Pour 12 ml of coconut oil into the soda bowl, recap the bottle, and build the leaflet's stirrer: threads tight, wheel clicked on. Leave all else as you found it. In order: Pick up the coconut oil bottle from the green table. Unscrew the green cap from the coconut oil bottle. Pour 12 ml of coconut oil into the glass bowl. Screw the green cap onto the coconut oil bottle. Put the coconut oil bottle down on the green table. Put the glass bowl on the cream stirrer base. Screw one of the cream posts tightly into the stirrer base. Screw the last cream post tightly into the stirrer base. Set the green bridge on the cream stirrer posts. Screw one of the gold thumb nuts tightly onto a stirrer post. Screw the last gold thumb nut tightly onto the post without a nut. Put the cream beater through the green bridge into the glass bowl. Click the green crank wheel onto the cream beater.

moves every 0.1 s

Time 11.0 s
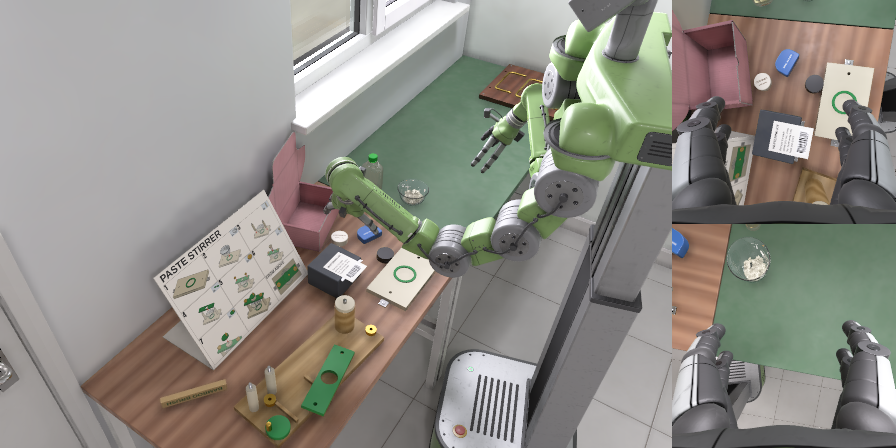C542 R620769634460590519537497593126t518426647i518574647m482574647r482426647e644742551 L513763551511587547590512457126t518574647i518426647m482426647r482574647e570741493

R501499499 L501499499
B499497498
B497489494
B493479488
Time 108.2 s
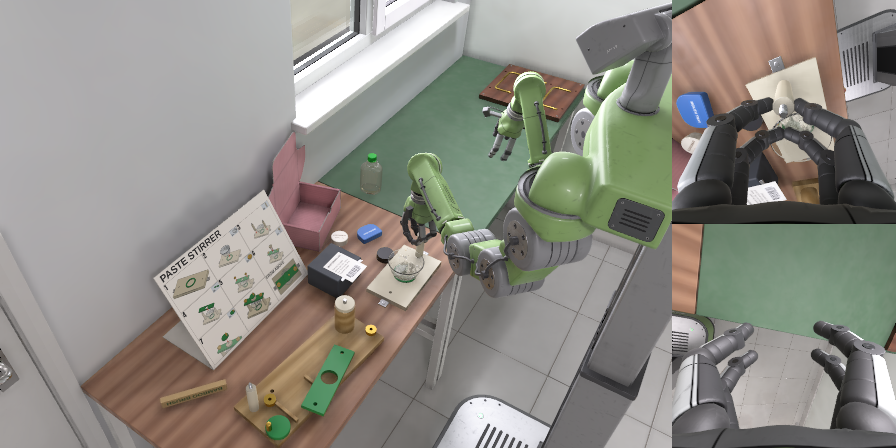C542 R626752620493594533528470591066t519459647i518541647m482541647r482459646e643739538 L560792559501600500556500417018t519516647i518482647m482495643r482507643e579734484

L500504499
L500503499
Lm500504498
hold
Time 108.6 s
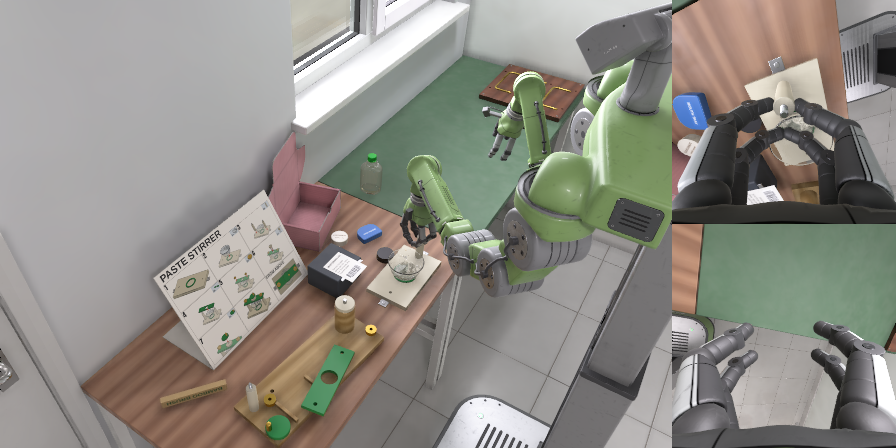C542 R626752620493594533528470591066t519459647i518541647m482541647r482459646e643739538 L561794559501600500557500418018t519517647i518482647m482495643r482507643e579734484

hold
hold
L499500502500523501500t500494498i500509497m500503499r500497499
L498501505500547501500t500499500i500500501m500501500r500499500
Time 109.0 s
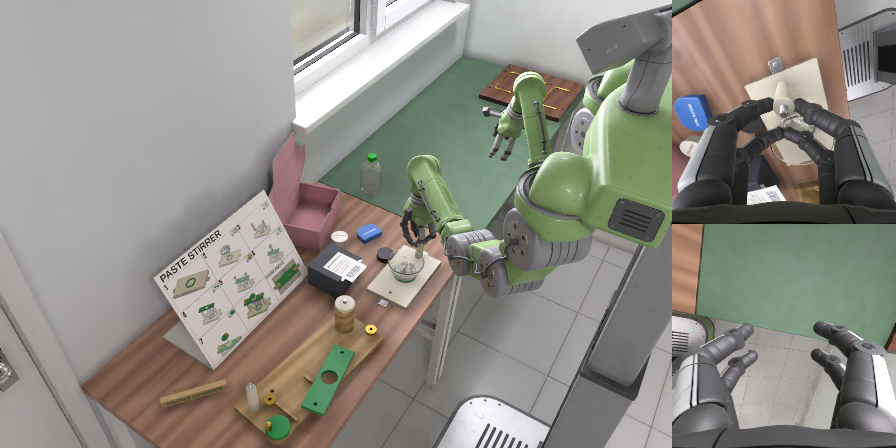C542 R626752620493594533528470591066t519459647i518541647m482541647r482459646e643739538 L560794559501600500555500416018t519517647i518482647m482494643r482507643e579734485

L498501508500560500500t500501500i500499500m500499500r500501500
L500501508500562500500
L502500508500562500500i500501499
L504498508501563500500
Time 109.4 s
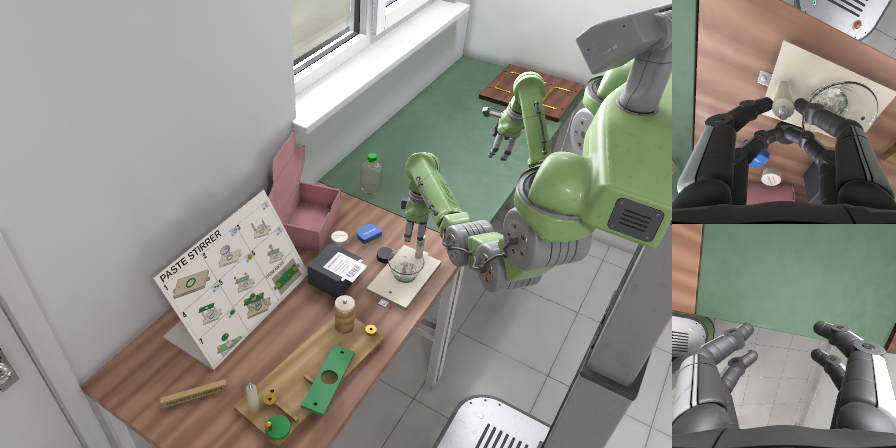C542 R626752620493594533528470591066t519459647i518541647m482541647r482459646e643739538 L560795564501600499464500407022t519518647i518480647m482493643r482508643e578730489

L506498507501563500500t500499500
L508498505501563500500i500502500r500499500
L510499503500563500500i500503500
L510499501500563500500
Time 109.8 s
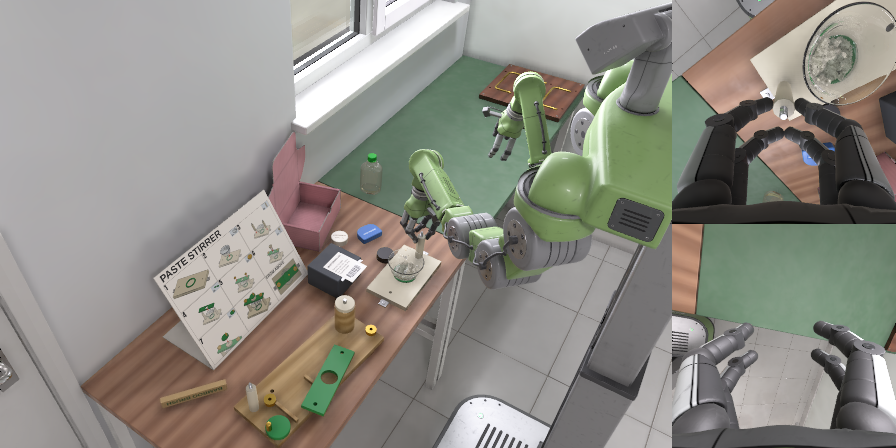C542 R626752620493594533528470591066t519459647i518541647m482541647r482459646e643739538 L563795566501600499405500469022t519518647i518481647m482493643r482508644e579727491

L510499499501563500500t500498499i500503499
L510500497501563500500
L510499495501563500500m500501500
L509499493501563500500t500497499
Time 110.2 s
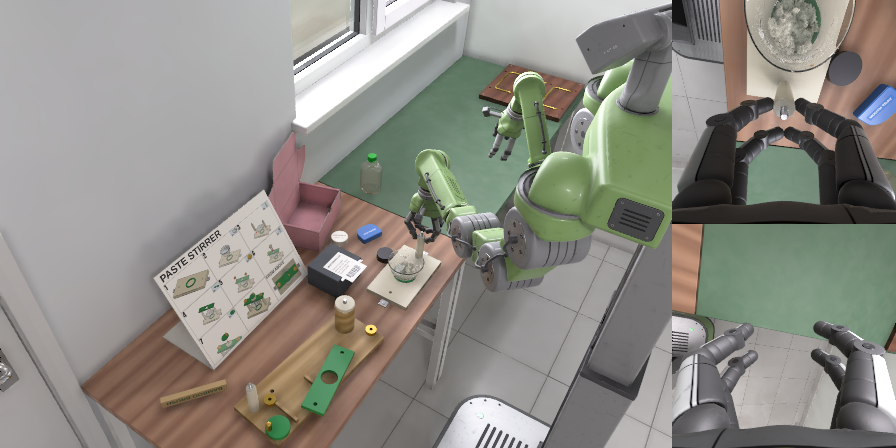C542 R626752620493594533528470591066t519459647i518541647m482541647r482459646e643739538 L566795566500600500411500545021t519518647i518481647m482493643r482508644e581727490

L507499491500563500500
L505499490500563501500
L503499489500563500500
L501500488501563500500i500503499
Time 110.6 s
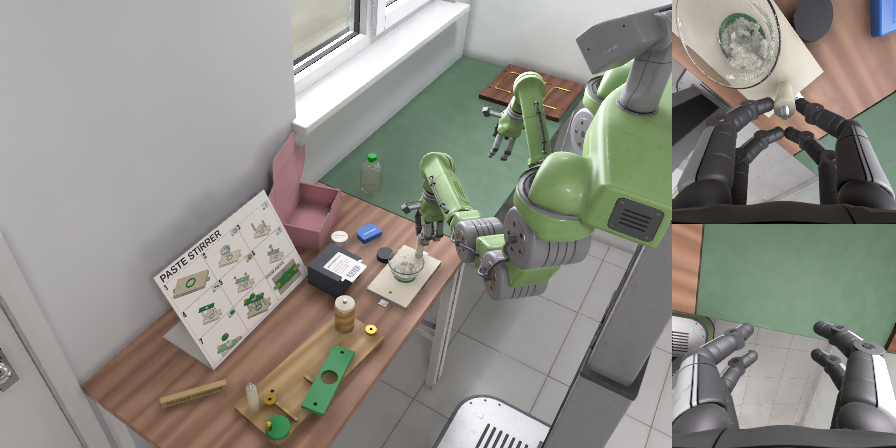C542 R626752620493594533528470591066t519459647i518541647m482541647r482459646e643739538 L569795563500600500479500598021t519518647i518481647m482493643r482508644e583727486

L499500488501563500500t499496499
L496499489500563500500
L494499490500563500500
L493500492500563500500
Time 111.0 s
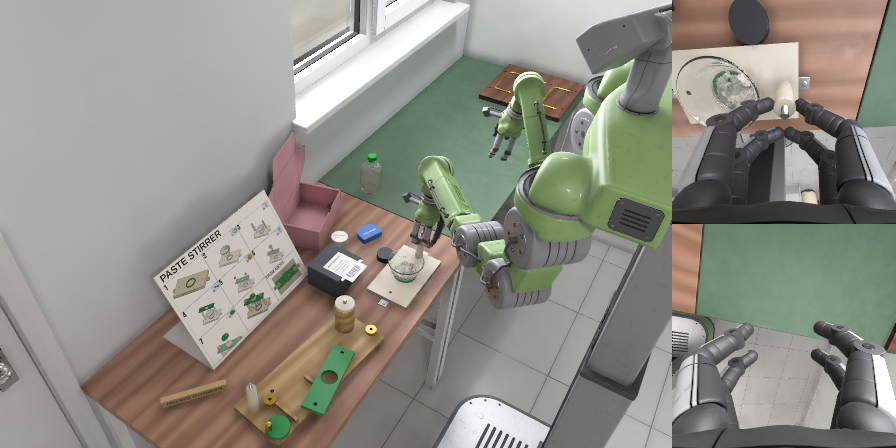C542 R626752620493594533528470591066t519459647i518541647m482541647r482459646e643739538 L568795559501600500563499578021t518518647i518482647m482493643r482508644e582727483

L492500494500563501500
L491499495500563501500
L490499497500562500500
L491500499500556500500t500496499
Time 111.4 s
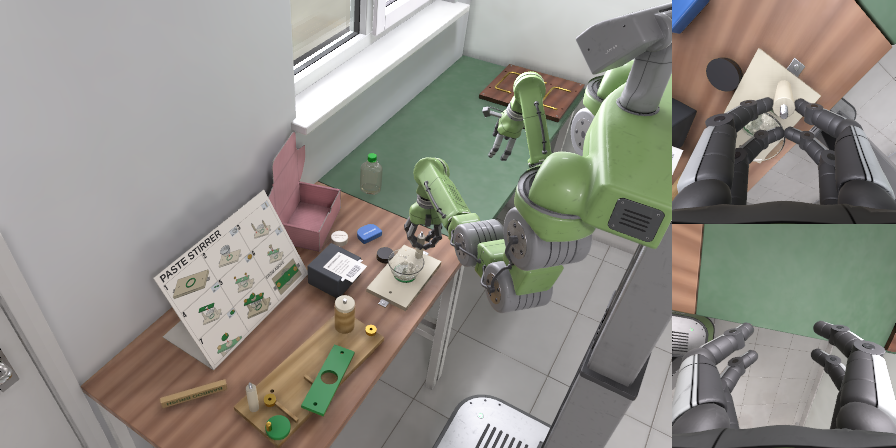C542 R626752620493594533528470591066t519459647i518541647m482541647r482459646e643739538 L564795557500600500599500489021t518518647i518481647m482493643r482508644e581724482

L494499500501536500500t500496498i500504499
L498499500
L500499499500503500500t501496498
hold
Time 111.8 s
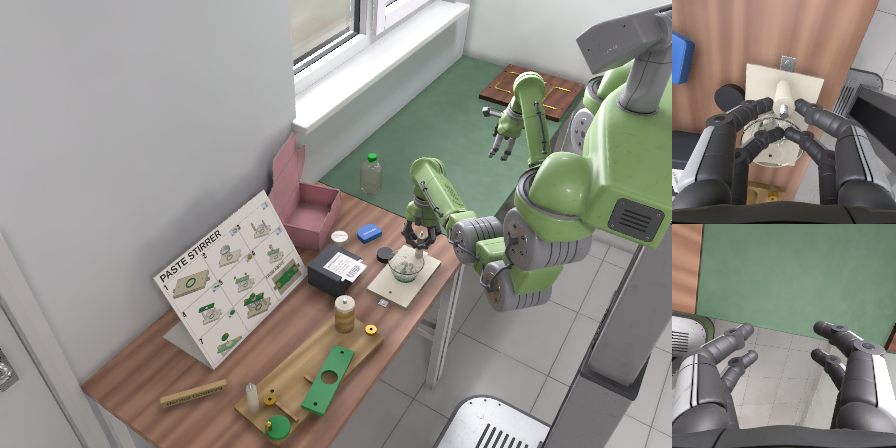C542 R626752620493594533528470591066t519459647i518541647m482541647r482459646e643739538 L562795558501600500591500458020t518518646i518481647m482493643r482508644e580723483

hold
Lt500499499i500501499m500498500r500503500
Lt500505499i500495499m500488501r500512501
Lt500507499i500494499m500485502r500514502
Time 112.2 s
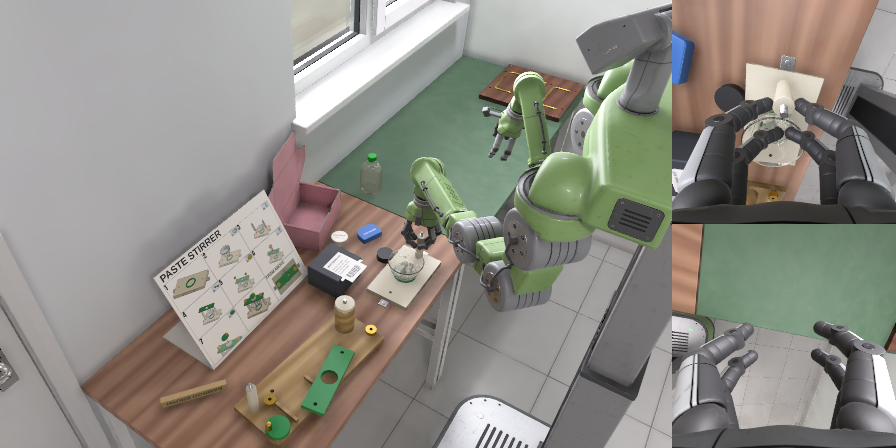C542 R626752620493594533528470591066t519459647i518541647m482541647r482459646e643739538 L562795558501600500591500458022t519519646i518480647m482491643r482511644e580723483

Lt500507500i500494499m500486503r500512502
Lt500503501i500497500m500491502r500507502
Lr500504501
Li500500501
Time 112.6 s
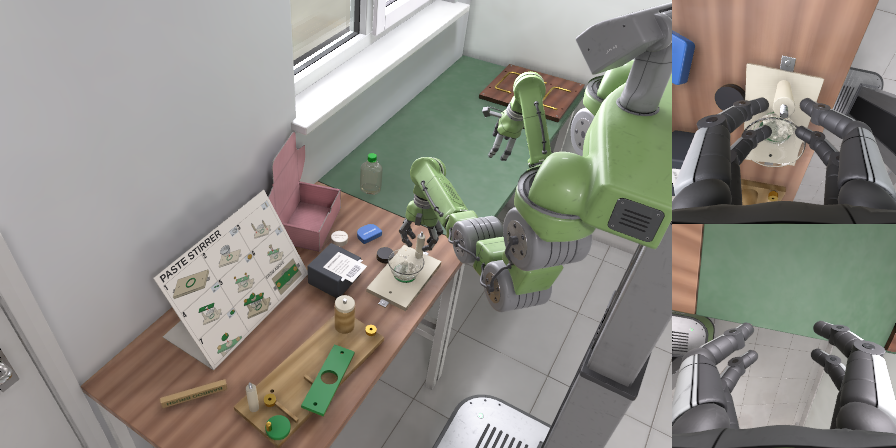C542 R626752620493594533528470591066t519459647i518541647m482541647r482459646e643739538 L562795558501600500591500458034t519525646i518475646m482477646r482523646e580723483

hold
L501499499500496500500
L504498498500476500500r500501500
L507496498500455500500m500499501
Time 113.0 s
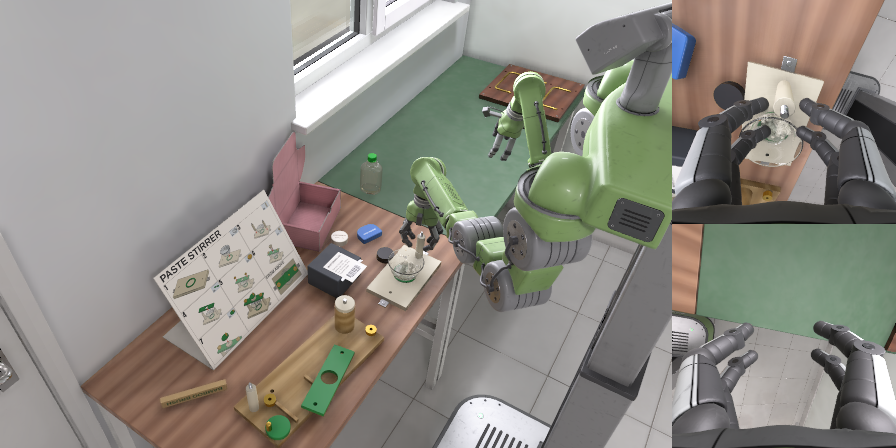C542 R626752620493594533528470591066t519459647i518541647m482541647r482459646e643739538 L563794558501600500595500470033t519524646i518475647m482476646r482524646e580723483

L510497498500442500500
L510498500500438500500
L509499502500437500500
L508499505500437500500
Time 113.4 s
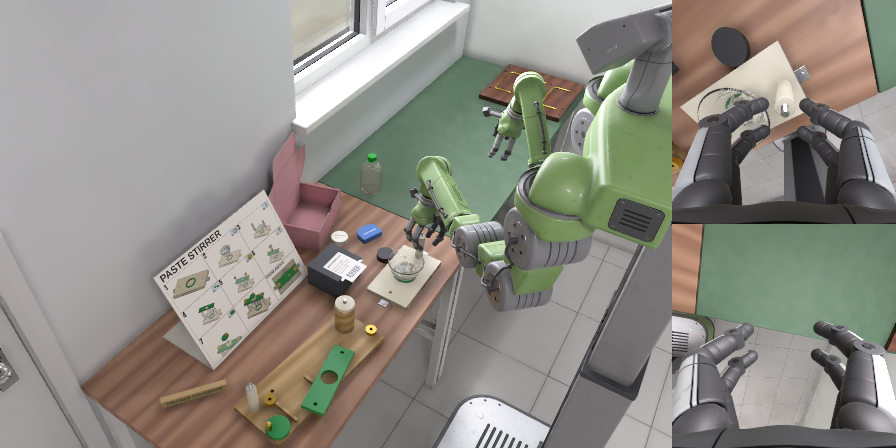C542 R626752620493594533528470591066t519459647i518541647m482541647r482459646e643739538 L567794558500600500586500552033t519524646i518475647m482475647r482524646e582726482

L507500506500437500500
L505499507500437499500
L503499507500437499500
L501499508500437500500
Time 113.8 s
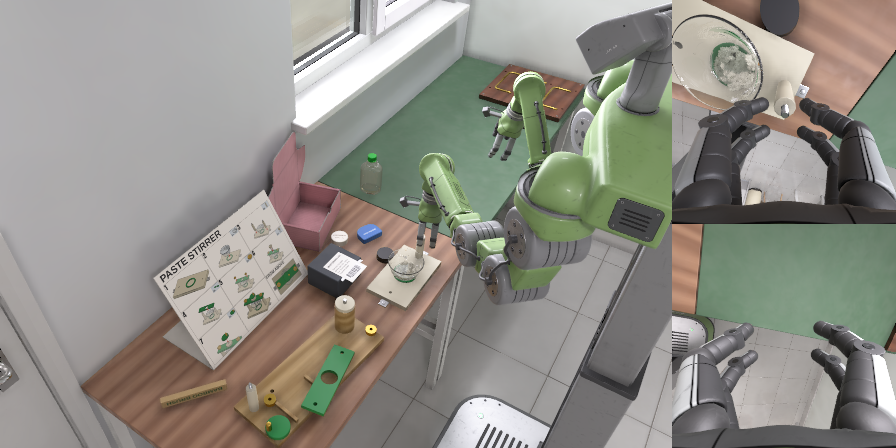C542 R626752620493594533528470591066t519459647i518541647m482541647r482459646e643739538 L569794561501600500513500599033t519524646i518475647m482475647r482525646e582728485

L498499508500437500500
L496499508500437500500
L495499507500437500500
L494499505500437500500
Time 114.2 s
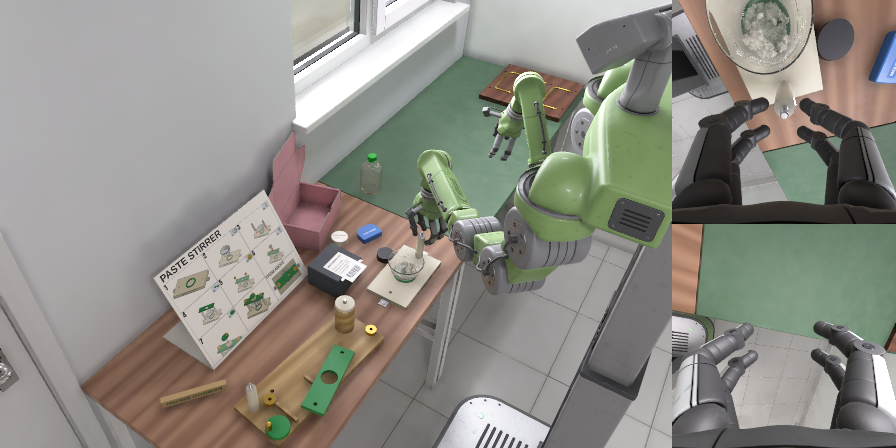C542 R626752620493594533528470591066t519459647i518541647m482541647r482459646e643739538 L568794565501600500440500580033t519524646i518475647m482475647r482525646e582728489

L492499503500437500500
L491499501500437500500
L491499499500437500500
L491499497500437500500
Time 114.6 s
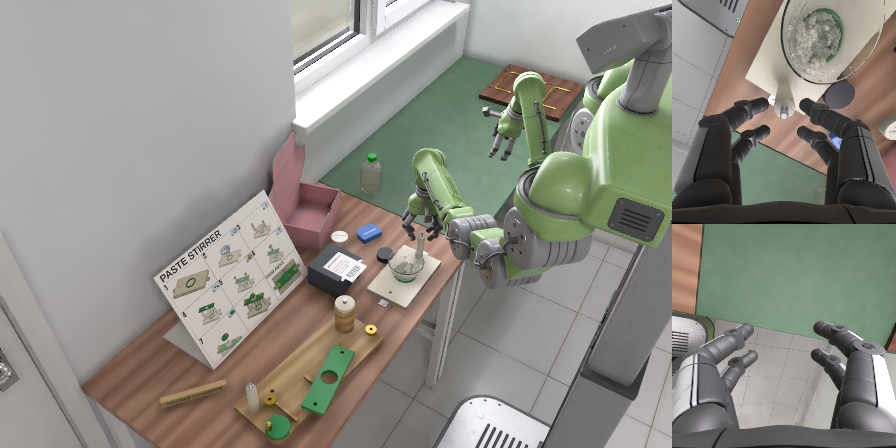C542 R626752620493594533528470591066t519459647i518541647m482541647r482459646e643739538 L564794566500600500400500492033t519524646i518475647m482475647r482525646e580728491

L491499495500437500500
L492499493500437500500
L494499492500437500500
L496500490500437500500
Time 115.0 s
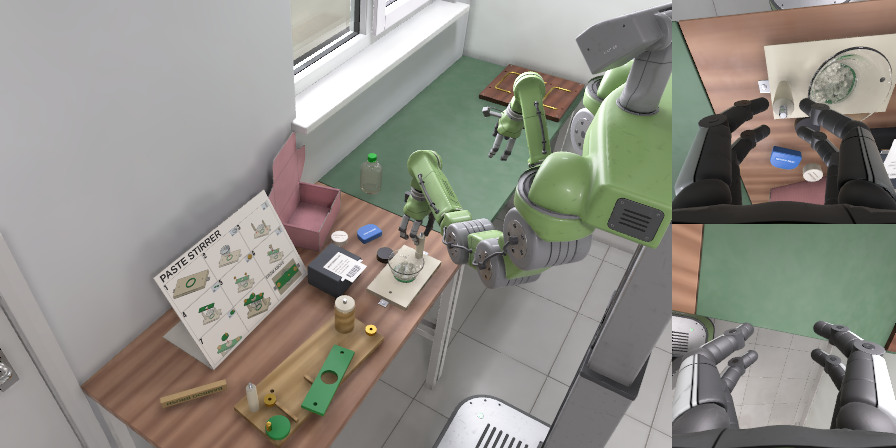C542 R626752620493594533528470591066t519459647i518541647m482541647r482459646e643739538 L561794565500600500435500424033t519524646i518475647m482475647r482525646e579731489

L498499490500437500500
L500500489500437500500t500498500i500503500m500504500r500498500
L501499489500438500500t500496500i500505500m500506500r500496500
L502499490500444500500t500496500i500505500
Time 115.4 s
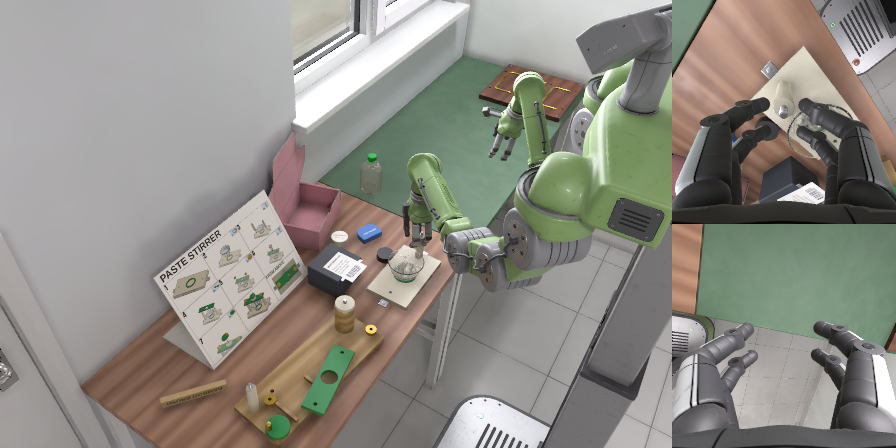C542 R626752620493594533528470591066t519459647i518541647m482541647r482459646e643739538 L560794561500600500529500404030t519523646i518477647m482478647r482523646e579735486

L502499494500464499500t500496500i500505499m500505499r500496500
L502500497t500496500i500505499r500496500
L500499499500498500500i500504500r500496500
L500499499500504500500t500493497i500512496m500512496r500490496
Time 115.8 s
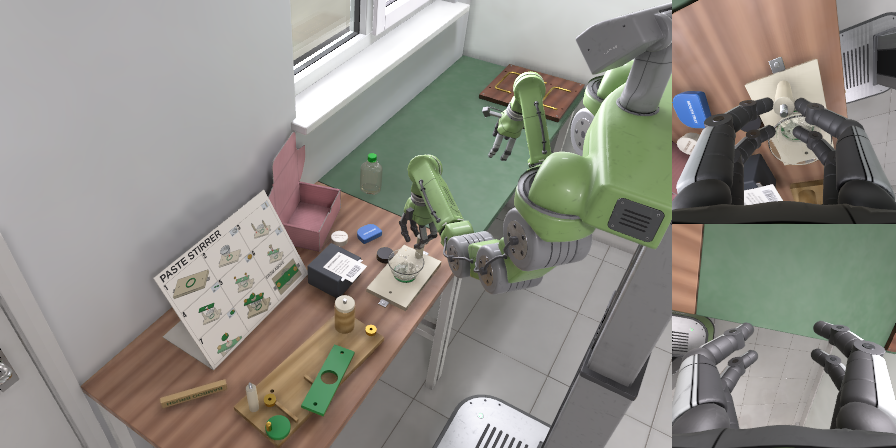C542 R626752620493594533528470591066t519459647i518541647m482541647r482459646e643739538 L561794559501600500558500418022t519518647i518481647m482482646r482519646e579736484

L499499502500522500500t499484493i500525489m500525489r500477490
L498500504500542500500t499478489i500533482m500532483r500470484
L499499507501555500500t500481491i500530485m500520489r500480490
L500499508501560500500t500482492i500528487m500514493r500486493
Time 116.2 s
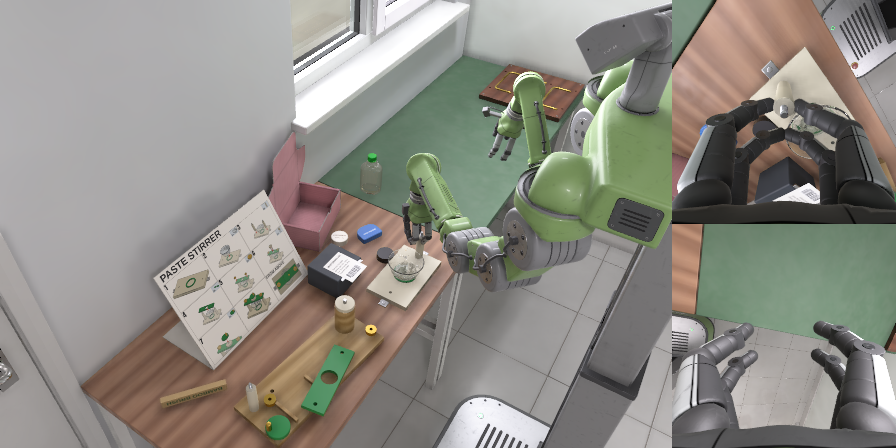C542 R626752620493594533528470591066t519459647i518541647m482541647r482459646e643739538 L560794562501600500512500401018t518517645i518483646m482496641r482507641e579734486

L502499508501563500500t500484494i500525489m500511495r500489495
L504499507500564501500t500485494i500523490m500510496r500490496
L506499506500563501500t500486495i500521491m500509496r500492497
L507499505501563500500t500488495i500520492m500507497r500493497
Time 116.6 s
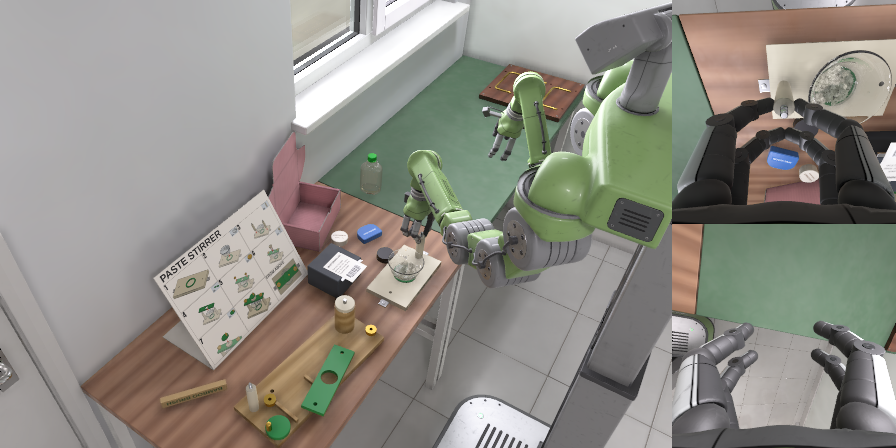C542 R626752620493594533528470591066t519459647i518541647m482541647r482459646e643739538 L561794565500600500430500428018t518517646i518483646m482496642r482507642e579730490

L509499503501563500500t500489496i500518493m500505498r500494498
L510499501501563500500t500490497i500516495m500504499r500496499
L510499498500563500500t500491497i500515495m500503499r500497499
L510499497500563500500t500491497i500514495m500502499r500498499
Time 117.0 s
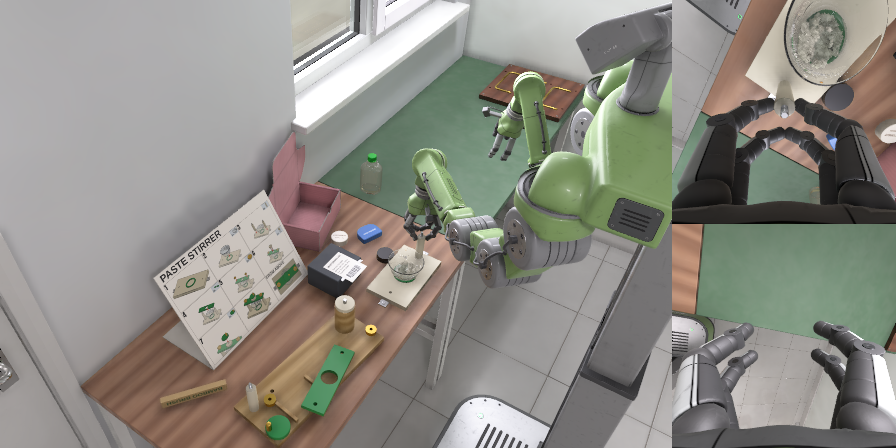C542 R626752620493594533528470591066t519459647i518541647m482541647r482459646e643739538 L565794567501600500400500509019t518517646i518483646m482495643r482508643e580729490

L509500495500563500500t500493498i499511496m500499500r500501500
L508500493500563500500t500494498i499509497m500498501r500502501
L507499491500563500500t500495498i499508497m500497501r500503501
L505499490501563500500t500496499i499507498m500497502
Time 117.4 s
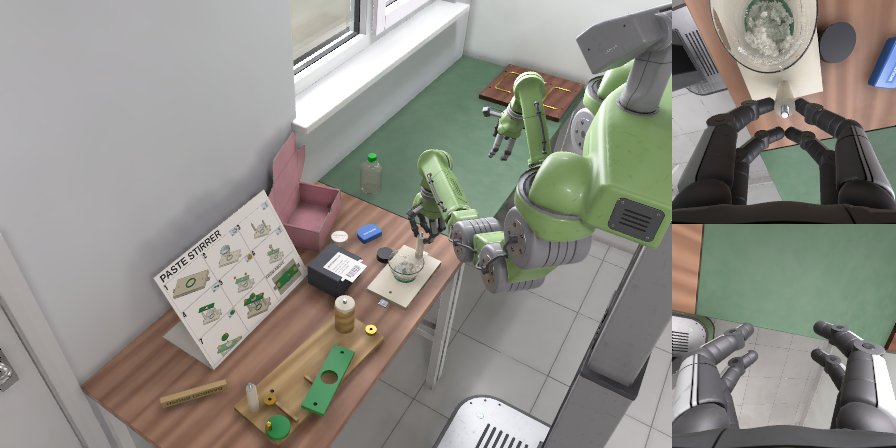C542 R626752620493594533528470591066t519459647i518541647m482541647r482459646e643739538 L568794564500600500445500583020t519518646i518483647m482493643r482510644e582729488

L503500489501563500500i499506498m500497501r500503501
L501500489500563500500t500494498i499508497m500499500r500501500
L499500489500563500500i499508497m500501499
L497500490500563500500i499508498r500499500
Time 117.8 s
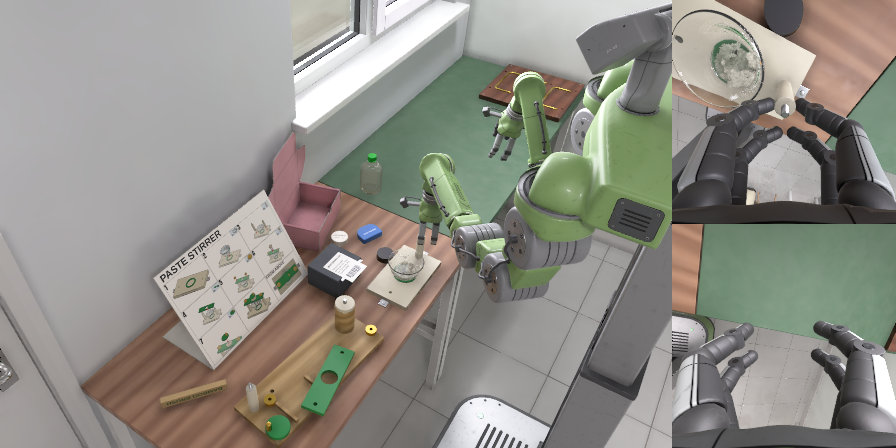C542 R626752620493594533528470591066t519459647i518541647m482541647r482459646e643739538 L569794561500600500530500595020t519518647i518483646m482492644r482512644e583729485

L495500491500563500500t500493498i499509497m500502500r500498500
L493499492500563500500t500492497i499511496m500503499r500497499
L492499494500563500500i499511496
L491500496501563500500t500493498i499510497m500501500r500499500
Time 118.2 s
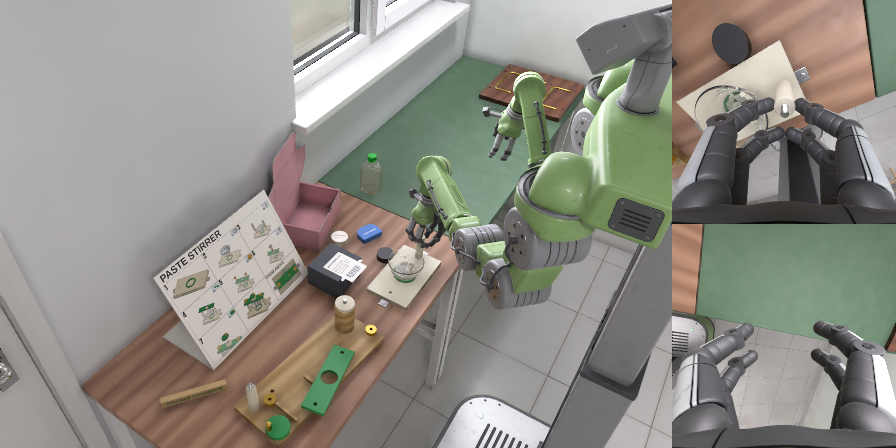C542 R626752620493594533528470591066t519459647i518541647m482541647r482459646e643739538 L566794558501600500589500546019t519518646i518483647m482494643r482510644e582728482

L491500498501560500500t500494498i499509497m500499500r500501500
L492499499500553500500i499509497
L495499499500533500500t500495499i499508498m500498501r500502501
L499499499500514500500i499507498m500498501r500502501
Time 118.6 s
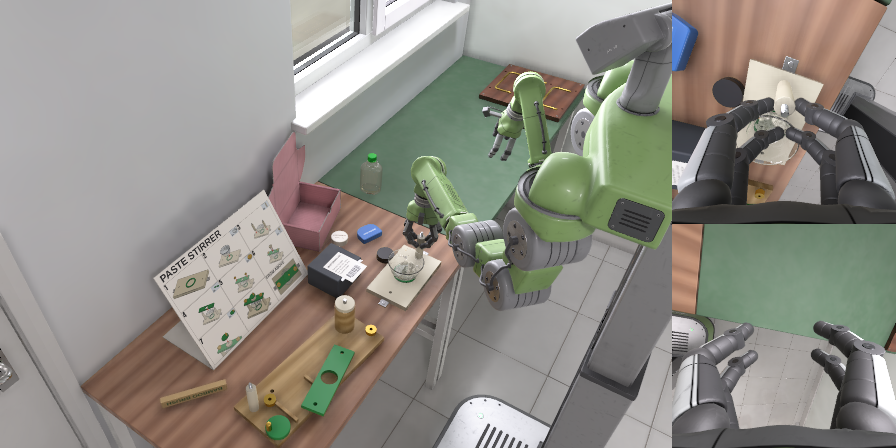C542 R626752620493594533528470591066t519459647i518541647m482541647r482459646e643739538 L563794558501600500595499469020t519518646i518482647m482493643r482510644e580726483

Li499508497
Li499507497
Lt500497499i499506498m500497501r500502501
Li499505499m500496501r500503501
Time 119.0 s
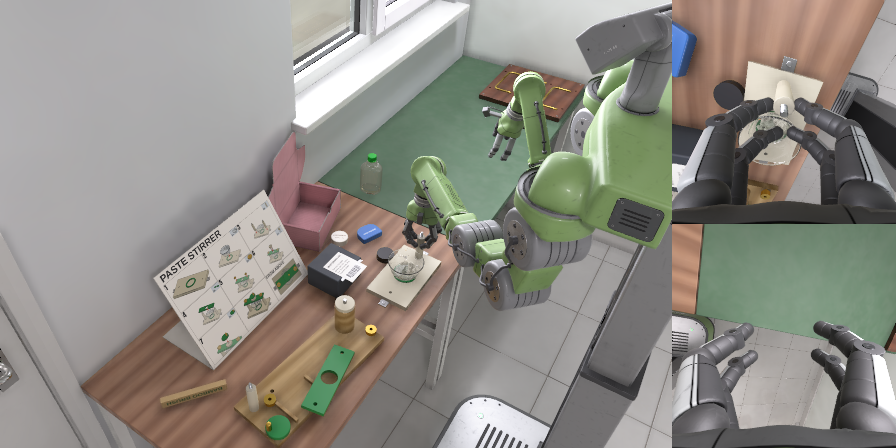C542 R626752620493594533528470591066t519459647i518541647m482541647r482459646e643739538 L563794558501600500593499464020t519518647i518482647m482492644r482512645e580726483

Lt500499499i500503499m500499500r500501500
Lt499500500i500501500m500502499r500499499
Lt500501500i500499500m500502499r500499499
Lt500502500i500499500m500500499r500501500
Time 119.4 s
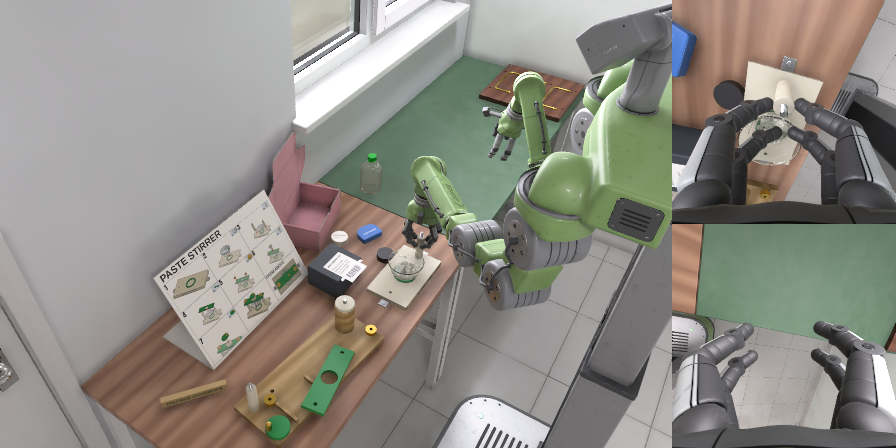C542 R626752620493594533528470591066t519459647i518541647m482541647r482459646e643739538 L563794558501600500593499464022t519519647i518481647m482491644r482512644e580726483

Lt500502500i500498500m500498500r500502500
Lt500503500i500497499m500496500r500503500
Lt500505500i500494500m500488502r500509501
Li500496500m500488502r500509502
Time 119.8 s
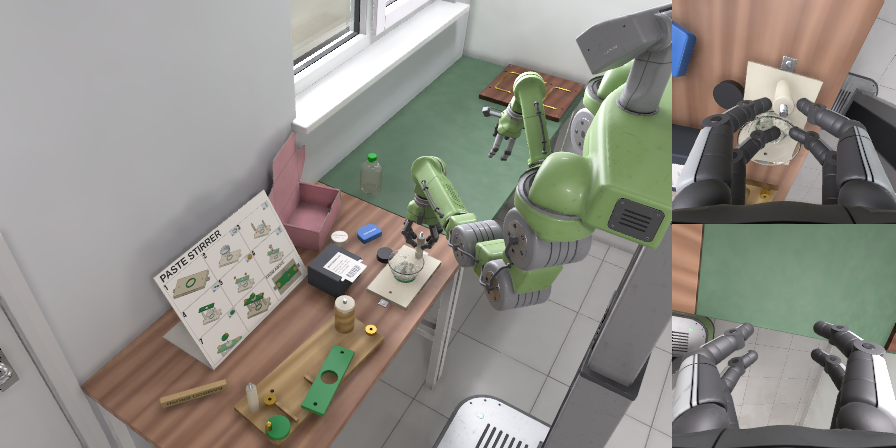C542 R626752620493594533528470591066t519459647i518541647m482541647r482459646e643739538 L563794558501600500593499464028t519522647i518478646m482487644r482516645e580726483

Li500498500m500489502r500508502
Lr500505501
hold
hold
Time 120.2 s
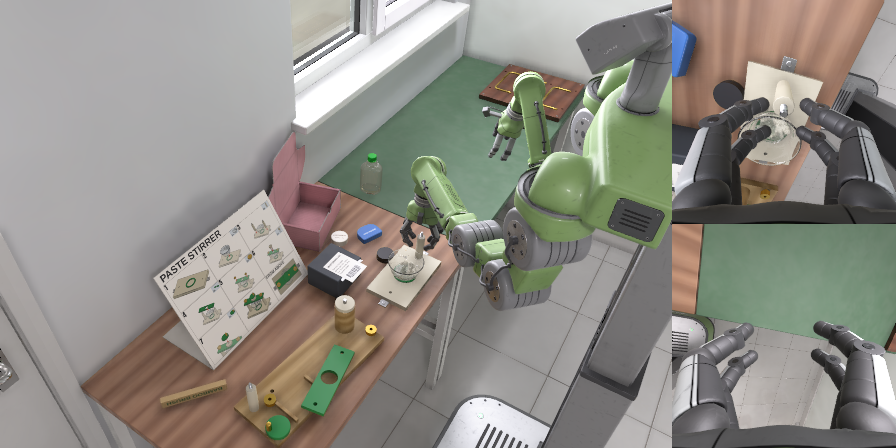C542 R626752620493594533528470591066t519459647i518541647m482541647r482459646e643739538 L563794558501600500593499464033t519525647i518476647m482477646r482524646e580726483

L502499498500487500500
L505500498500465500500
L508500498500447500500
L510499500500439500500
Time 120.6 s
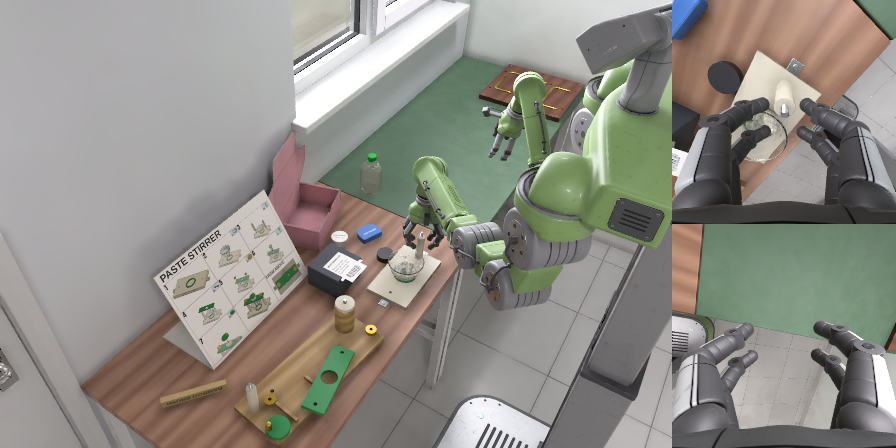C542 R626752620493594533528470591066t519459647i518541647m482541647r482459646e643739538 L565794558501600500600499506033t519525647i518476647m482476646r482524646e581727482

L510499502500437500500
L508499504500437500500
L507500505500437500500
L505499506500437500500
